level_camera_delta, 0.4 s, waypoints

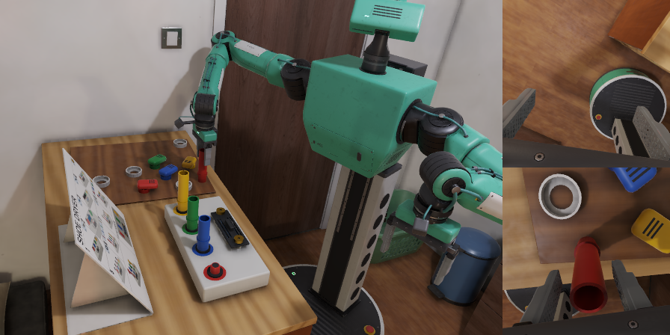R -98 726 1322, 1 100 1, -48 0 88, 56. L 393 553 646, 1 100 0, -70 0 71, 110. Base. Camera 833, 5 49 87, 99 -11 0

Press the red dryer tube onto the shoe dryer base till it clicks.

R500500500500500500460 L500500500500500500500 B500500500
